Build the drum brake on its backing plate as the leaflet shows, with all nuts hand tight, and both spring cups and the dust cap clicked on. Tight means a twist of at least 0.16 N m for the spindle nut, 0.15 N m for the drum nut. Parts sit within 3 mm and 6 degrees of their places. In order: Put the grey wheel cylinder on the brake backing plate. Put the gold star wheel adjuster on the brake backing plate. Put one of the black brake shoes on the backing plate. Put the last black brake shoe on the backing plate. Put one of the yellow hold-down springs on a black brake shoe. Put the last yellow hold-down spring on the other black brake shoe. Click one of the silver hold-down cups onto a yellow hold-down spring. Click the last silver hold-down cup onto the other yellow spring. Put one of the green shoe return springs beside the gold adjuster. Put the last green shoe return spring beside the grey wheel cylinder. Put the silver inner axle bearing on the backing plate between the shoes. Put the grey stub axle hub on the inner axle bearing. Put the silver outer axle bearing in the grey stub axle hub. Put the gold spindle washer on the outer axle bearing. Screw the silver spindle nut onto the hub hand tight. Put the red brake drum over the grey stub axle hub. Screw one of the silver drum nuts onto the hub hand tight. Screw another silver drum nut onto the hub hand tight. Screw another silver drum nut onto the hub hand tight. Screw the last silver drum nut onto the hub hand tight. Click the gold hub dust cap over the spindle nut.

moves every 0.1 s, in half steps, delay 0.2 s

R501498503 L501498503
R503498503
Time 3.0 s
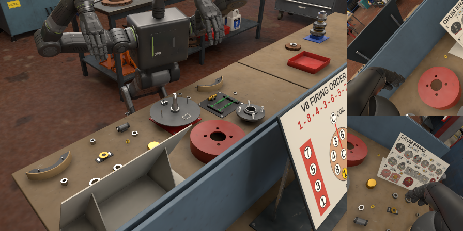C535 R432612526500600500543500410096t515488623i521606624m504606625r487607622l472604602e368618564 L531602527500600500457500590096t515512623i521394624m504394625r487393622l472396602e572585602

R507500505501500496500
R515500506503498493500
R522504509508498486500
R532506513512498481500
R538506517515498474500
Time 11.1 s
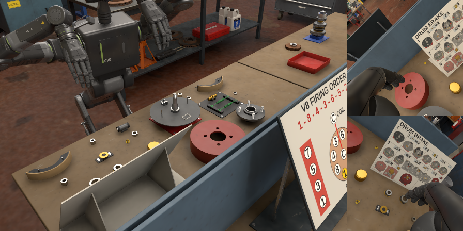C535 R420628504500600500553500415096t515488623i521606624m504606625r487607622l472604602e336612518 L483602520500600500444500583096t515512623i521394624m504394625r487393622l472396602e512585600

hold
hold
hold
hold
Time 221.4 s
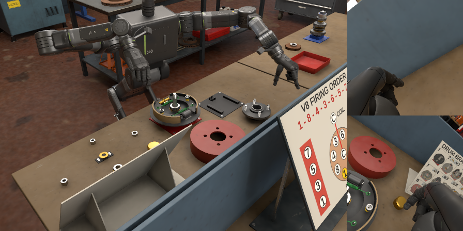C535 R472647523502600501554500416034t515513624i516580626m506544574r490540566l478539560e379611543 L629673555508597479429520568063t515507624i515402626m506457575r490460566l479461559e601628661

R605534501510496485500t499499500i499501500e576480466 L481506494494504515500t500487500i500508499
R610534501511496483500 L477506493493506517500t500488500i500511500
R610534501511496483500t500497500 L477506493493506519500t500497500i500503500
R610534501511498483500i500501500 L475506492493506519500t501485499i501514499m500500498r500499498l500500499
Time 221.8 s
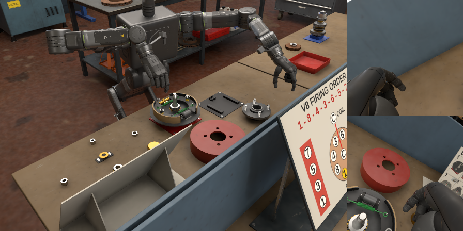C535 R492653522510599508556502417028t515517624i515576625m506544574r490540566l478539560e392607537 L626674553499597476430516569041t515491624i515413625m506457575r490460566l479461559e601629661

R610534501511498483500 L473508491492506520500t500497500i500504500m500500499r500499500l501500500
R610536499512498481500e587514477 L475508492493508519500r500500501
R610536499510496480500e585520480 L475508492493506519500m500500501l500500501
R610534499509496482500 L475508492493506519500
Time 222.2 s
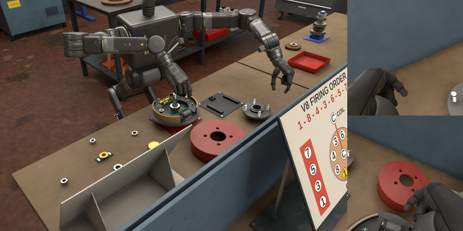C535 R515660523520597517558503418031t515515624i515578625m506544574r490540566l478539560e409607530 L621676551485594471431511571027t516482624i516424625m506457573r490459565l479461559e601631662

R610534501511498483500 L473508491493506519500
R608534500511498483500 L475508492493506519500
R608536498510498480500e588544496 L473508491490506520500
R608534498510498480500e587544503 L475510492491506518500
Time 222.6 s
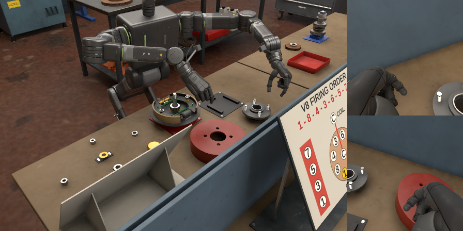C535 R538668523530592525560503420031t515515624i515578625m506544574r490540566l478539560e427612527 L616678549472590467433506574031t515485624i515422626m506457574r490460566l478461560e601633662

R608534498510498480500e591546508 L475512492491506518500
R608534498509498482500 L475514492493506517500
R604538498509498482500 L479520494494504515500
R596542497509498484500 L483522495494504510500
